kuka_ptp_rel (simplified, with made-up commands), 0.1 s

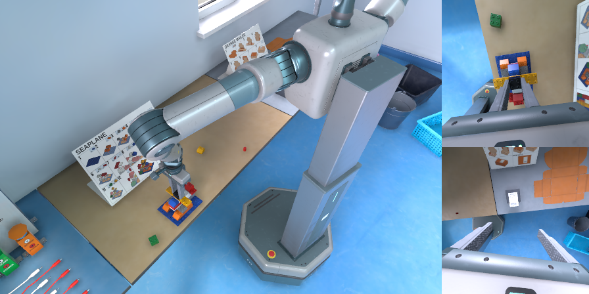R joints -4 124 8 123 121 -75 33, 414 -438 549, 0 0 -100, 0 -100 0, 128. L joints 51 96 -113 119 -128 36 -35, 207 570 103, 0 1 -100, 97 24 1, 30. Torso joints 887. Base. Camera -468 846 1168, 54 -40 -74, -59 -80 0

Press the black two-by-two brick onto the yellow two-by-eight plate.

L: PTP_REL {A1 0.54, A2 -0.01, A3 -0.36, A4 -0.08, A5 0.52, A6 0.24, A7 -0.47}
L: GRIP(41.4)
